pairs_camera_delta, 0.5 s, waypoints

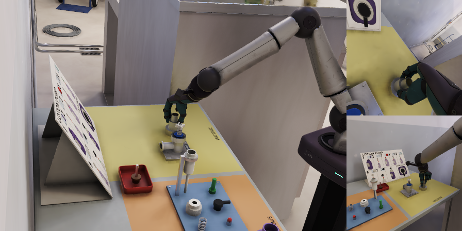R 4 22 1572, -11 87 48, -66 -43 61, 29, tips 15 26 124, 24 70 125, 6 71 125, -9 41 58, -21 40 52. Base. Camera 821, 11 -87 -48

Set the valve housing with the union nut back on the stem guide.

position x=+8 y=-45 z=-34 rotation rx=+1.7 ry=-12.7 rz=-7.2 grip=-15 thumb thumb_x=+4 thumb_y=+36 thumb_z=-15 index index_x=-3 index_y=-19 index_z=-6 middle middle_x=+0 middle_y=-19 middle_z=-7 ring ring_x=-1 ring_y=+3 ring_z=-2 little little_x=+0 little_y=+1 little_z=-1 | base forward=+0 left=+0 turn_left=+0.0
